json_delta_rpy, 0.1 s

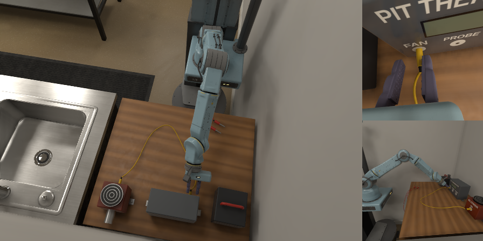R 832 15 60, 81 1 -59, 2 -100 1, 27. Base. Camera 1028 -11 1129, -42 -5 -90, -17 99 2

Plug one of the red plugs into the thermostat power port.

{"arm": {"position": {"x": -13.2, "y": 1.6, "z": 6.9}, "rotation": {"roll": -0.4, "pitch": 0.3, "yaw": 2.8}, "grip": 0.41}}
